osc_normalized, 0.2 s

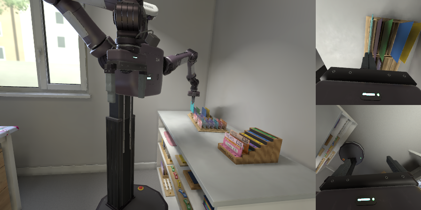R 318 -382 1135, 0 0 -100, 0 -100 0, 110. L 95 773 934, 0 0 -100, 85 53 0, 0. Base. Camera 631 -707 1198, -53 83 -19, 84 55 4

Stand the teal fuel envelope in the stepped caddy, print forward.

[0.000, -0.002, -0.001, 0.000, 0.000, 0.000, -1.00, 0.069, -0.078, 0.224, 0.000, 0.000, 0.000, 1.00, 0.000, 0.000, 0.000]
